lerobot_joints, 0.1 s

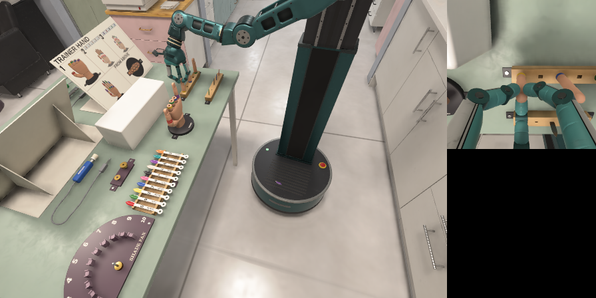R joints 84 53 50 35 -82 120, 205 -580 953, 0 0 -100, -93 38 0, 8, tips 0 -11 152, 10 6 152, -12 7 152. Torso joints 705. Base. Camera 922 9 1556, -54 -30 -79, -41 91 -7
{"j1.pos": 83.9, "j2.pos": 52.6, "j3.pos": 50.1, "j4.pos": 34.9, "j5.pos": -82.5, "j6.pos": 120.0, "grip.pos": 6, "thumb_x.pos": 0.0, "thumb_y.pos": -11.4, "thumb_z.pos": 152.0, "index_x.pos": 10.1, "index_y.pos": 5.8, "index_z.pos": 152.1, "middle_x.pos": -12.3, "middle_y.pos": 7.1, "middle_z.pos": 152.0, "t1.pos": 705.3, "forward.pos": 0.0, "left.pos": 0.0, "turn_left.pos": 0.0}

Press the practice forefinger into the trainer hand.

{"j1.pos": 84.0, "j2.pos": 52.7, "j3.pos": 50.7, "j4.pos": 34.9, "j5.pos": -83.0, "j6.pos": 120.4, "grip.pos": 0, "thumb_x.pos": 0.0, "thumb_y.pos": -0.3, "thumb_z.pos": 147.0, "index_x.pos": -2.9, "index_y.pos": -1.2, "index_z.pos": 144.2, "middle_x.pos": 2.7, "middle_y.pos": -1.9, "middle_z.pos": 144.0, "t1.pos": 705.4, "forward.pos": 0.0, "left.pos": 0.0, "turn_left.pos": 0.0}
